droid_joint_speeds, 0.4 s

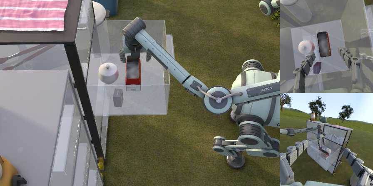R joints 16 37 36 132 -79 79 -11, 457 -240 427, 63 78 -7, 78 -63 -5, 116. L joints 72 23 -50 63 -106 95 -41, 710 113 180, 9 -35 -93, -96 -29 2, 81. Torso joints 80. Camera 486 902 1045, 15 -58 -80, -97 -24 -1

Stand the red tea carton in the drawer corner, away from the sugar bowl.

[0.00, 0.00, 0.00, 0.00, 0.00, 0.00, 0.00, 0.00, 0.09, -0.31, -0.23, -0.46, -0.18, -0.07, -0.18, 0.30, 0.000]
